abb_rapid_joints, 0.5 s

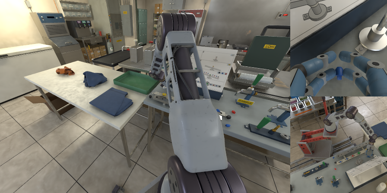R joints 26 46 92 116 -50 33, 803 -441 920, -14 -70 -70, -98 20 -1, 4, tips 18 -11 144, 18 9 144, -18 15 146, -18 -13 146. Torso joints 403. Base. Head -31 37. Camera 289 145 1388, 69 -41 -60, -52 -86 0
MoveAbsJ [25.6,45.9,92.2,115.7,-50.3,33.4], vmax, fine, tool0;
g_MoveTo 3.6;
Set_thumb [18.4,-11.1,144.4];
Set_index [18.4,8.5,143.7];
Set_middle [-18.4,14.8,145.8];
Set_ring [-18.4,-13.1,146.1];
Set_torso [402.9];
Set_base [0.0,0.0,0.0];
Set_head [-31.0,36.9];

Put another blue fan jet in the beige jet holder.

MoveAbsJ [26.4,32.1,118.7,85.5,-33.9,46.8], vmax, fine, tool0;
g_MoveTo 3.0;
Set_thumb [18.4,-10.4,145.0];
Set_index [18.4,7.8,143.9];
Set_middle [-18.4,8.3,143.4];
Set_ring [-18.4,-6.3,144.0];
Set_base [0.1,0.0,0.0];
